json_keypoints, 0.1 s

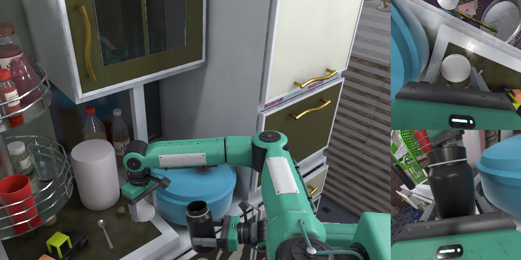R 418 453 61, 7 98 -16, 98 -10 -15, 79. L 448 631 101, -3 -3 -100, -84 54 1, 67. Camera -328 385 898, 84 9 -53, 11 -99 0
{"right": {"points": [409.2, 334.3, 80.2, 369.5, 457.4, 68.8, 466.7, 447.6, 53.6]}, "left": {"points": [452.2, 634.7, 220.7, 411.8, 654.3, 101.2, 485.1, 607.6, 100.4]}}

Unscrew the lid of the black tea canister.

{"right": {"points": [409.3, 334.4, 80.3, 374.5, 456.9, 68.2, 462.0, 448.2, 54.6]}, "left": {"points": [449.7, 638.4, 175.7, 417.0, 659.5, 55.9, 480.8, 616.3, 55.6]}}
